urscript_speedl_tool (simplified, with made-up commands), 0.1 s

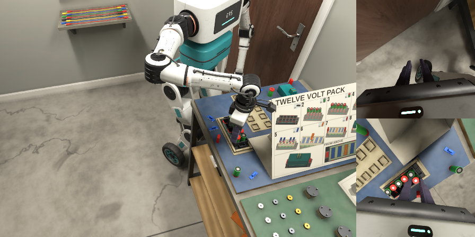R 228 751 582, 0 100 0, -50 0 -86, 25. L 422 1303 1338, 0 100 0, -13 0 -99, 30. Base. Camera 1672, 0 74 67, 100 0 0

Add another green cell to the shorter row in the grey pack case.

right: speedl(in_tool([-0.003, -0.001, -0.099, 0.00, 0.00, 0.00]), a=5)
right: rq_move(205)
left: speedl(in_tool([0.000, 0.000, 0.000, 0.00, 0.00, 0.00]), a=5)
left: rq_move(196)
set_base([0.000, 0.000, 0.00])
